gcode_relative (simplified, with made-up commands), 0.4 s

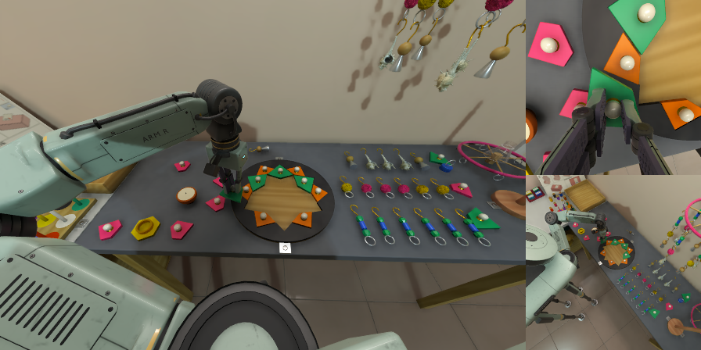R 588 -14 79, 0 0 -100, -56 -83 -1, 16. Base. Head -13 45. Camera 235 -19 462, 69 -16 -70, -23 -97 0

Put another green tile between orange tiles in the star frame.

G91 G1 X-24.3 Y-55.8 Z-19.7 A-0.2 B0.1 C7.6 S0.0
